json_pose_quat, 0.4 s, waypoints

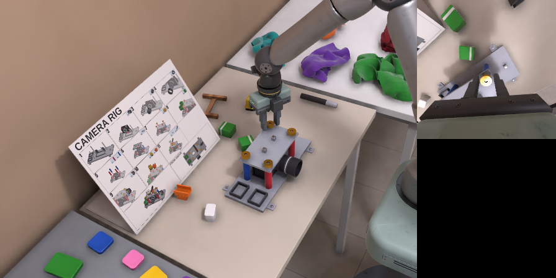R 505 -6 110, 0 0 -100, -49 -87 0, 33. Base. Camera -24 941 1063, 47 -57 -68, -83 -55 -10
{"arm": {"position": [0.505, -0.006, 0.110], "rotation": [0.001, 0.967, -0.254, 0.002], "gripper": 0.033}, "base": [0.000, 0.000, 0.000]}

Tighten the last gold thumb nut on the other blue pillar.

{"arm": {"rotation": [0.001, 0.997, -0.075, 0.002], "gripper": 0.000}}
